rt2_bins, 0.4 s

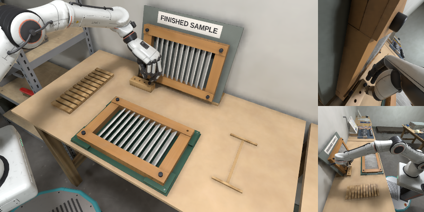R 782 165 82, -9 -6 -99, 57 -82 -1, 16, tips 21 48 177, 34 84 178, 9 85 178, -14 57 94, -31 55 85. Base. Camera 335 -557 736, 40 57 -71, 82 -58 0

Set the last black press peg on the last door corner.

0 128 128 116 128 128 128 226 128 128 128 128 128 128 128 128 128 128 128 128 128 128 128 128 128 128
